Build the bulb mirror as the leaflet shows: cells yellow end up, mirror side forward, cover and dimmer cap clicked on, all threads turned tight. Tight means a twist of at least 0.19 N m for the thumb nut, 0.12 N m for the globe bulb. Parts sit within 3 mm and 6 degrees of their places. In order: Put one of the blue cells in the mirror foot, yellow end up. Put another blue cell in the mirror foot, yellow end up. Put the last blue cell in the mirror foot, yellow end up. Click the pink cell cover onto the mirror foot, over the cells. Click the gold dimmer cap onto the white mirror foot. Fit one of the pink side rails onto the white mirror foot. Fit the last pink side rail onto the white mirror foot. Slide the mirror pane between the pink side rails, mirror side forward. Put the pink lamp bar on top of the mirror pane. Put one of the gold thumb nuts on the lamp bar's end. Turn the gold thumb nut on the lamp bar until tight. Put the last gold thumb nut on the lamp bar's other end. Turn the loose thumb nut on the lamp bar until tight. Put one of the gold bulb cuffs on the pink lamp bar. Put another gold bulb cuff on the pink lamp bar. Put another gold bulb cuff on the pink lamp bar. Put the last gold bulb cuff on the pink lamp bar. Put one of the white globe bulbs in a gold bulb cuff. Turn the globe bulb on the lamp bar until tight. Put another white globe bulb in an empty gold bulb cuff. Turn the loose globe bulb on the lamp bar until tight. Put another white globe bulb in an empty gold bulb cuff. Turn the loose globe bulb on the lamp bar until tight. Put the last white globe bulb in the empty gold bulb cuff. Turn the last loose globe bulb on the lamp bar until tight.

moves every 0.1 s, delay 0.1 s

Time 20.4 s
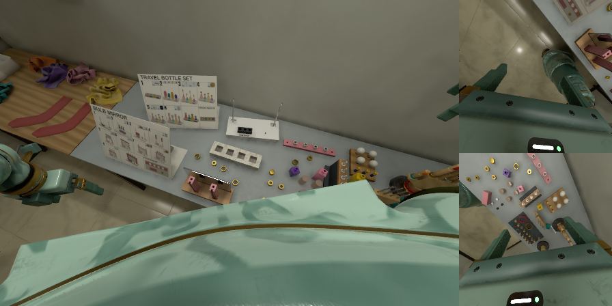C562 R645573327500600500568500573110e639525256 L393616280500600500598500517110e374563211 E490562

R501517500e500511500 L501515500e491496503
R501520500e500514500 L500519500e492500504
R500523500e499516500 L500523500e493504504
R499525500e499517500 L500526500e494507505
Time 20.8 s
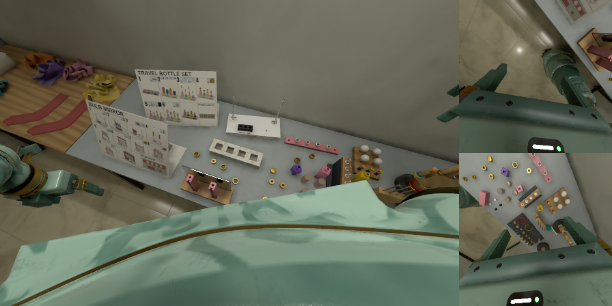C562 R645574327500600500568500573110e639522255 L393616280499600500598501517110e370554212 E490562

R500525500e499518500 L500526500e495509504
R500524500e499519500 L500524500e496510504
R500521500e499519500 L500521500e497511503
R500521499e499517500 L500520500e497511503
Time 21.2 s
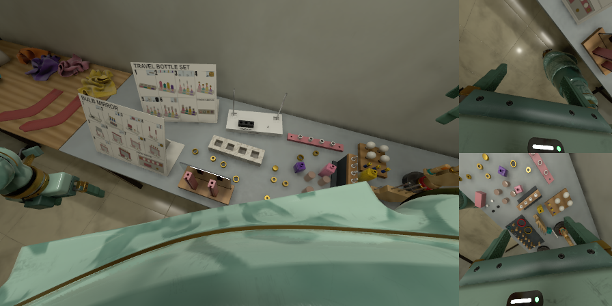C562 R645575326500600500568500573110e639519254 L393618279500600500598500517110e368547213 E490562

R500523499e499517500 L500522500e497511504
R500523500e499518501 L500523499e497512504
R500522500e499518501 L500523500e498515504
R500522499e499518501 L500522500e499517503
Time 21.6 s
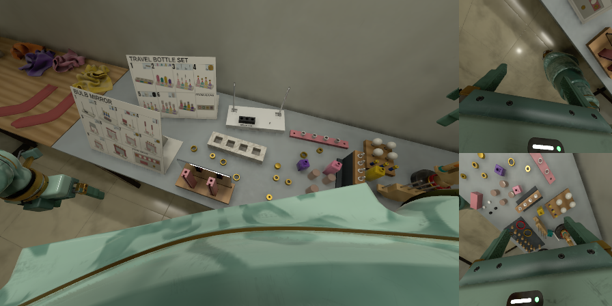C562 R646575325500600500568500573110e639518253 L393618278500600500598500517110e367543213 E490562

R500521500e499518501 L500521500e499519501
R500521500e499517501 L500521500e500521501
R500520500e499516501 L500520500e500522500
R500521500e499516501 L500521500e501524500
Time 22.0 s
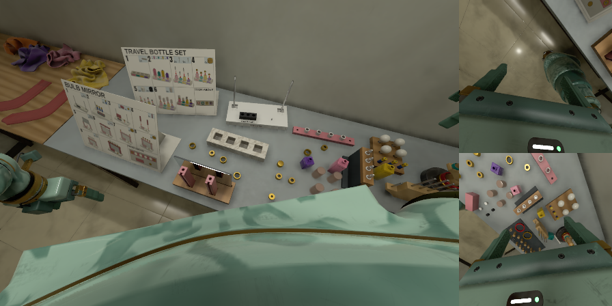C562 R646575323500600500568500573110e639516251 L393618276500600500599500517110e367541212 E490562

R500521499e499515501 L500521500e501523500
R500518499e499514501 L500518499e501522499
R500519500e498514502 L500519499499500500500e501522499
R500519500e498514502 L500519500e501522500
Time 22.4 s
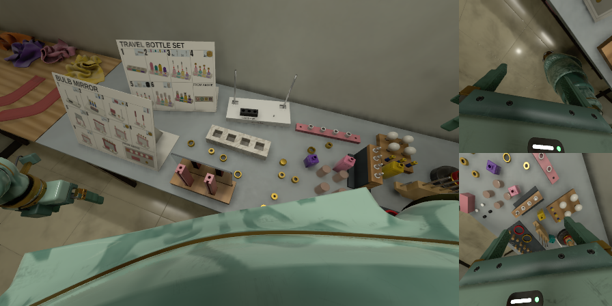C562 R646575321500600500568500573110e639514250 L394618274500600500599500517110e367543210 E490562

R500518500e498513501 L500518500e501522499
R500519499e498514502 L500519500e501523498
R500519499499500500500e498514502 L500519500e501524498
R500518500e498513502 L500519500e501523498
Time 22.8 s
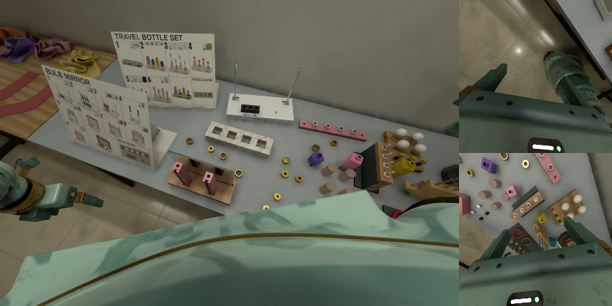C562 R646575319500600500568500573110e638511248 L394618272500600499599500517110e368544207 E490562

R500519500e498513501 L500519499e501522498
R500519499e497513501 L499518500e501521498
R500520499e497513501 L500520500e501523498
R500519500e497513501 L500521500e502524498
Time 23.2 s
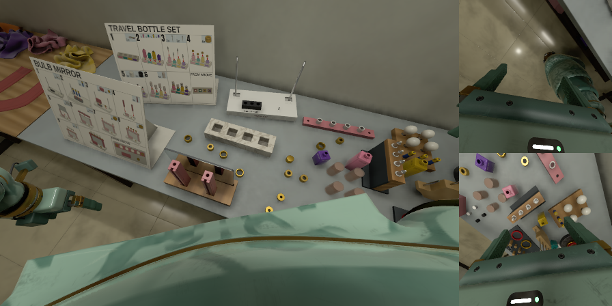C562 R647575316500600499568500573110e638508246 L395617270500600499599500517110e369545204 E490562

R501518500e497512501 L500519500e502522498
R501517500e496510501 L500517500e501520498
R500517499e496510501 L500517499e502521498
R500516499e496510501 L500516499e502520497
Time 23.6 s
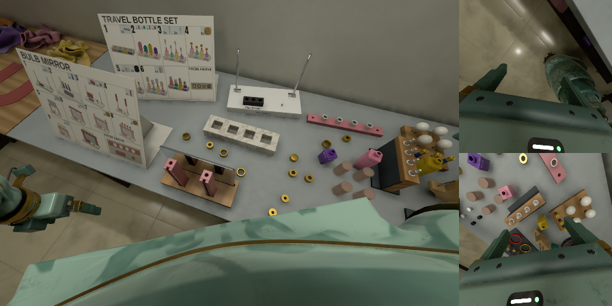C562 R648575314500600499568500573110e637505244 L395617267500600499599500517110e370547200 E490562

R500512499501500500500e495509500 L500512500501500500500e502519497
R500508499e496505500 L500509500e501513498
R500504500e497500501 Le500506500
hold
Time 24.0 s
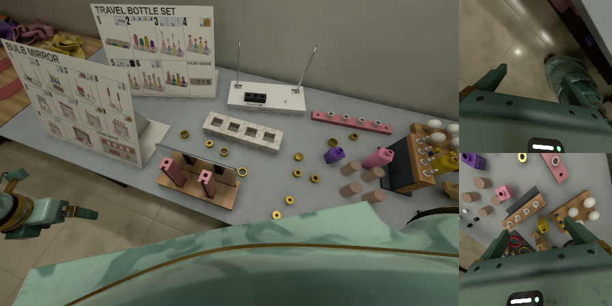C562 R648572311500600500568500574110e635502241 L396615264500600500599500517110e372548196 E490562

hold
R500500499
hold
R500500500
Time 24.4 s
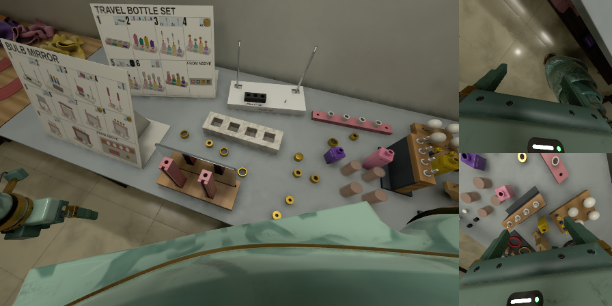C562 R648573310500600500568500573110e635501241 L396615264500600500599500517110e372548196 E490562

E491492
E468469
E439441
E418420
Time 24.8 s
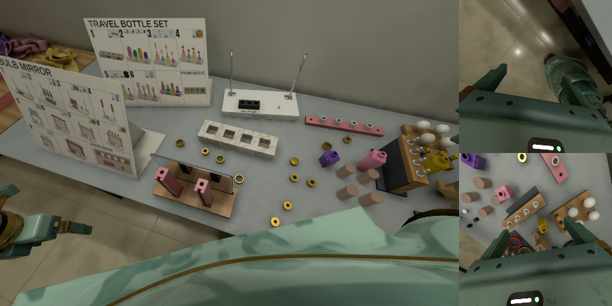C558 R642574319500600500562500578110e634502249 L394616255500600500597500524110e375549186 E486558

E416418
E436438
hold
hold
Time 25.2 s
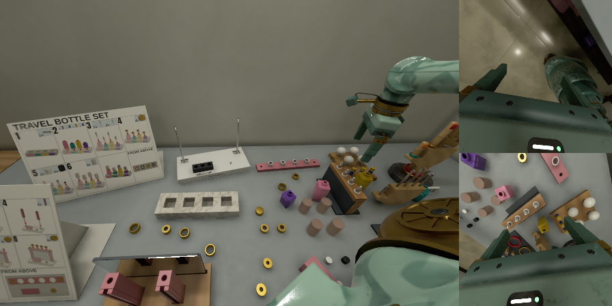C540 R607580354500600500534500594110e622508285 L393622213500600500584500554110e396555142 E467540

hold
hold
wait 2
R502500501500500500460
R510501506500500500460
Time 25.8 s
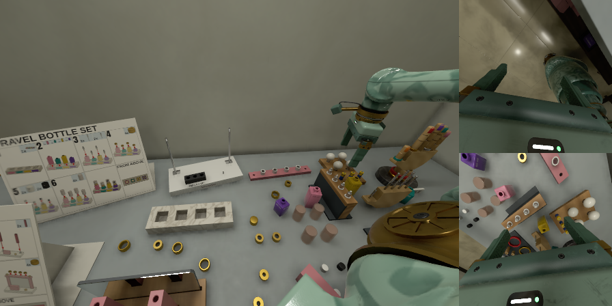C538 R603581357500600500531500595110e620509288 L393623210500600500583500556110e399556138 E465538

R519504512500500500460
R528515518500500500460
R532528521500500500460
R528540518
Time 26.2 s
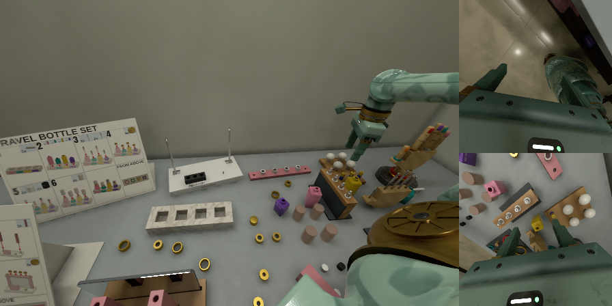C538 R611583361500600500531500595050e620513292 L393623210500600500583500556110e399556138 E465538

R521547513
R517548510
R514543509
R511532507
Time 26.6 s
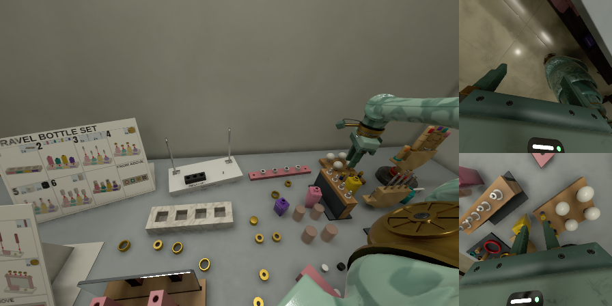C538 R621602368499600499531501595030e619525300 L393623210500600500583500556110e399556138 E465538

R507521504
R503511502
hold
hold
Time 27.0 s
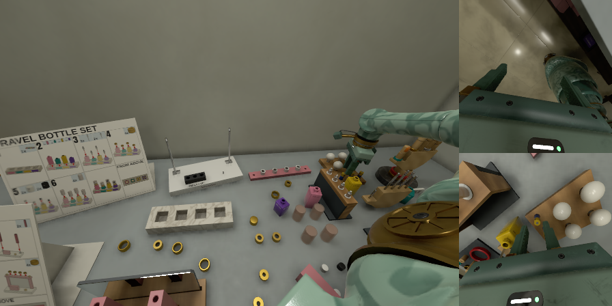C538 R624613370499600500532501595030e618531303 L393623210500600500583500556110e399556138 E465538

hold
hold
R500505501
R500511502500500499500
R500514502
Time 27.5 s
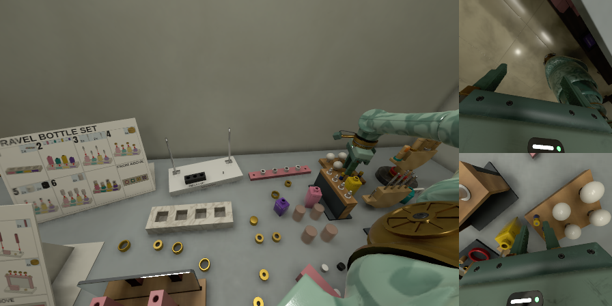C538 R624614370500600500532500595030e618531304 L393623210500600500583500556110e399556138 E465538

R500514501
R500512500
R501509499
R501505500
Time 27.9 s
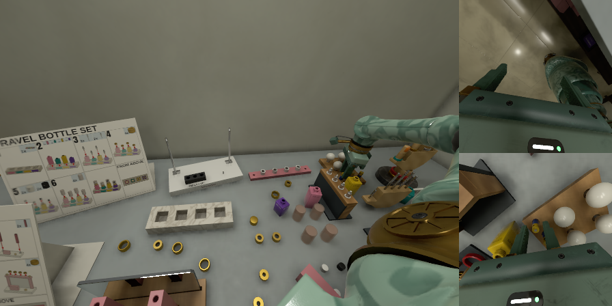C538 R624620371500600500532500595030e617535306 L393623210500600500583500556110e399556138 E465538

hold
hold
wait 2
R500500499500500500470
hold
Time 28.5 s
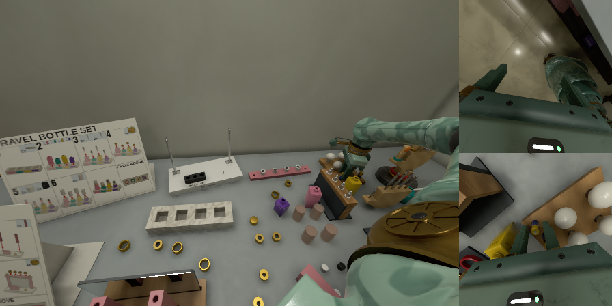C538 R624621371500600500532500595030e617535306 L393623210500600500583500556110e399556138 E465538

R500499500
hold
hold
hold
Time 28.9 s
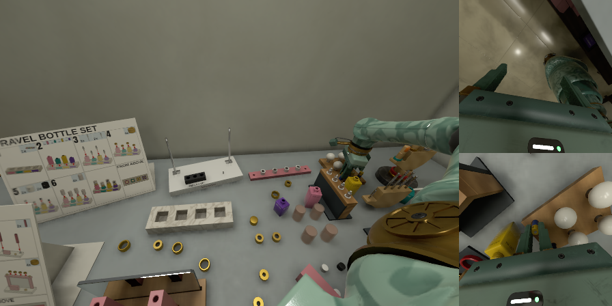C538 R624621371500600500532500595013e617535306 L393623210500600500583500556110e399556138 E465538

R500498500
R500491500
R499482500
R494473501
R487469503
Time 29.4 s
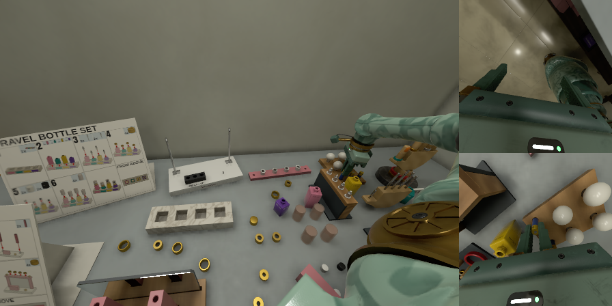C538 R624616371501600500532500595013e617533305 L393623210500600500583500556110e399556138 E465538

R472474506
R457483509500500501500
R450486511
R449486512
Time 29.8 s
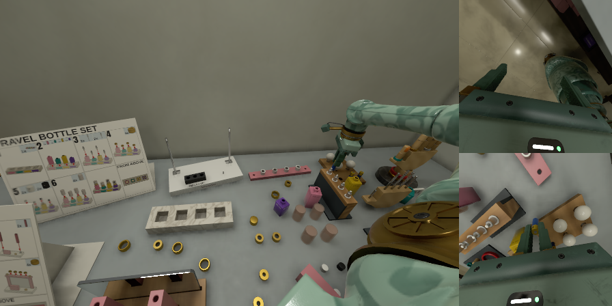C538 R610606374500600500532500595013e617531304 L393623210500600500583500556110e399556138 E465538

R449487511
R449489508
R448492505
R447495503
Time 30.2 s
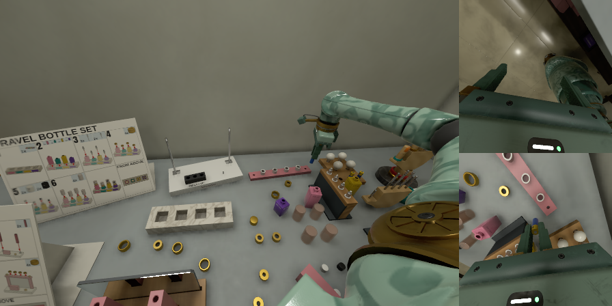C538 R588600378500600500532500595013e613538310 L393623210500600500583500556110e399556138 E465538

R447497500
R447500496
R447502494
R448504493e477514516
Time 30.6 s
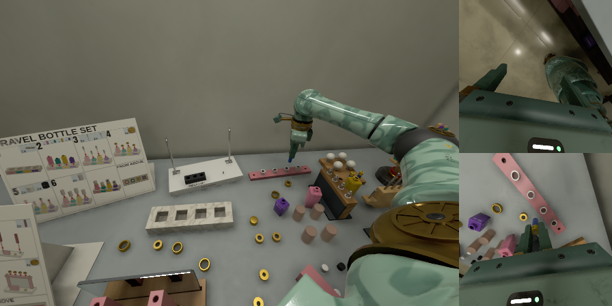C538 R565600378501600500532500595013e606547317 L393623210500600500583500556110e399556138 E465538

R448505492e475512516
R448504492
R448504492
R448504492
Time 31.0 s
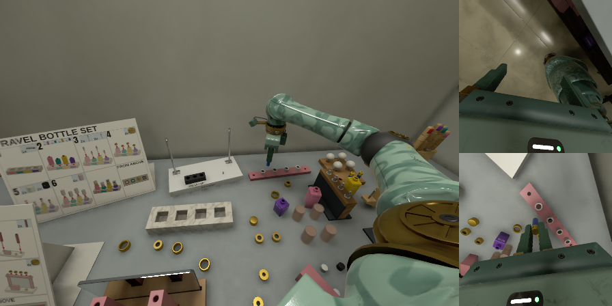C538 R542602376501600500532500595013e595554324 L393623210500600500583500556110e399556138 E465538

R448504492
R448504492500499501500
R448504493
R448504493
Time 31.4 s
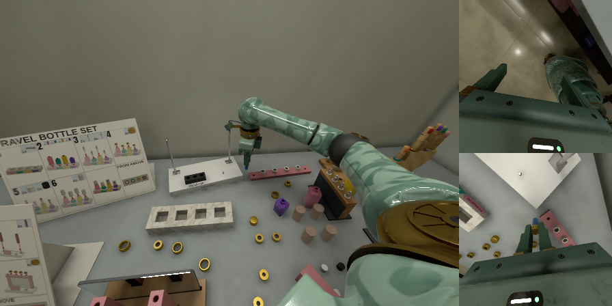C538 R519604373500600500531500595013e580559331 L393623210500600500583500556110e399556138 E465538

R448504492
R448504492501500500500
R448504492
R449504493
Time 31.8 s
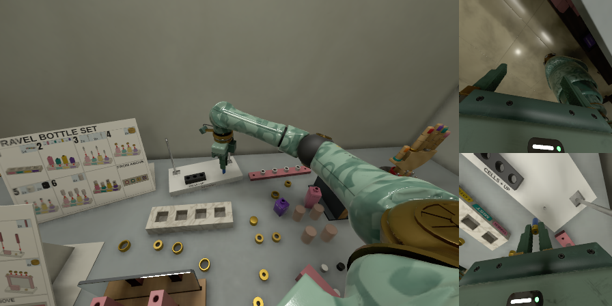C538 R496606370501600500531500595013e561561334 L393623210500600500583500556110e399556138 E465538

R448503493
R449503493
R453503493
R458503494
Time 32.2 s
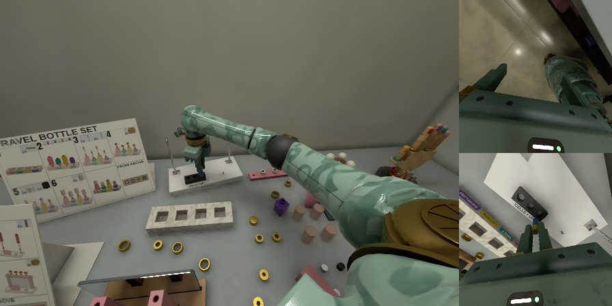C538 R474608367501600499531501595013e539561333 L393623210500600500583500556110e399556138 E465538

R469503496
R480501498501500501500
R491500500
R498500500
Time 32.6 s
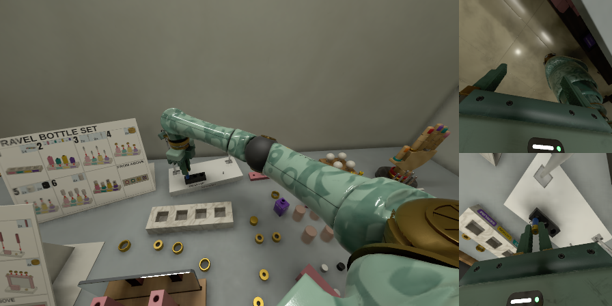C538 R462609365501600500531500595013e524559330 L393623210500600500583500556110e399556138 E465538

hold
hold
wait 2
R502501502
R503502503
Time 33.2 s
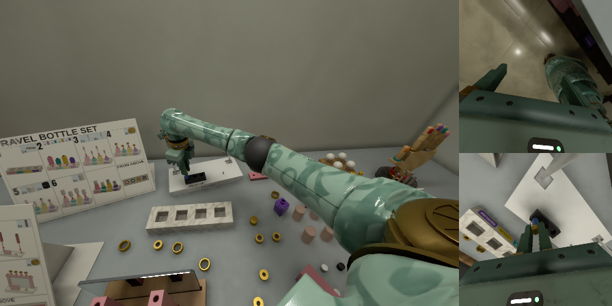C538 R461609365500600500531500595013e524559329 L393623210500600500583500556110e399556138 E465538

R502502503
R501504502
R500505500
R500505500
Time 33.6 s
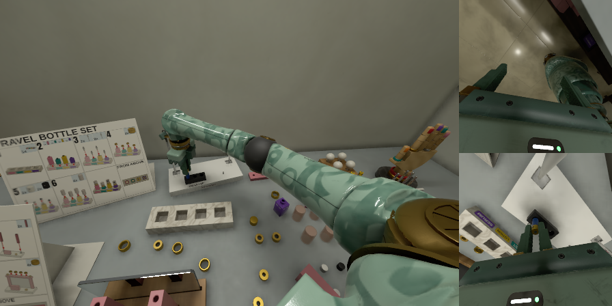C538 R462611367500600500531500595013e524560329 L393623210500600500583500556110e399556138 E465538

R501505500
R501505500
R500505500
R500505500
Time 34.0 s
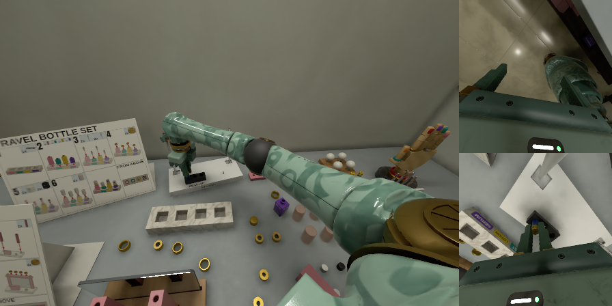C538 R462613367500600500531500595013e524561329 L393623210500600500583500556110e399556138 E465538

R500505500
R501505500
R501505499
R500505499
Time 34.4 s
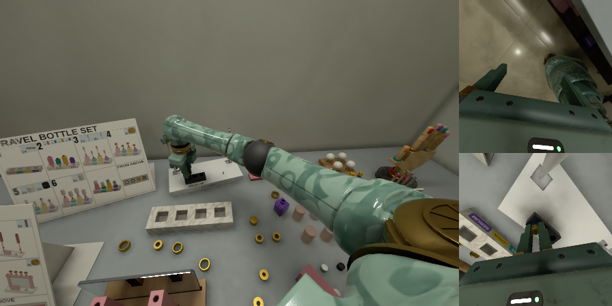C538 R462616367500600500531500595013e523562328 L393623210500600500583500556110e399556138 E465538

R500499500
hold
hold
hold
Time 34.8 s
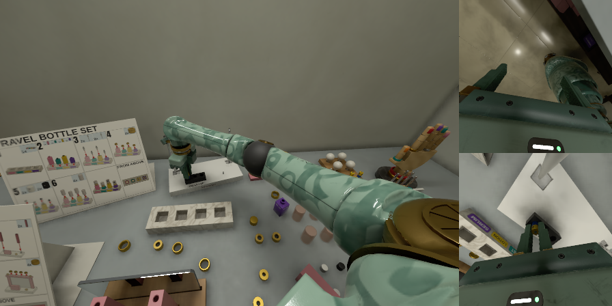C538 R462616367500600500531500595013e523562328 L393623210500600500583500556110e399556138 E465538

hold
hold
R500500499500500500517
hold
hold
